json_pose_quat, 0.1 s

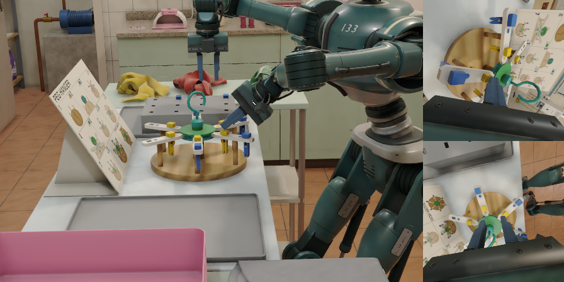R 404 -217 234, 0 -2 -100, -95 32 0, 32. L 405 -85 130, 63 -43 -65, 53 -37 76, 0. Base. Camera 1038 1613 697, -31 -89 -32, -94 34 -3
{"right": {"position": [0.404, -0.217, 0.234], "rotation": [0.007, 0.581, -0.814, 0.008], "gripper": 0.032}, "left": {"position": [0.405, -0.085, 0.130], "rotation": [0.370, 0.804, 0.422, 0.197], "gripper": 0.000}, "base": [0.000, 0.000, 0.000]}

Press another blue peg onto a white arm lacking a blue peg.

{"right": {"position": [0.374, -0.276, 0.212], "rotation": [0.012, 0.578, -0.816, 0.003]}}
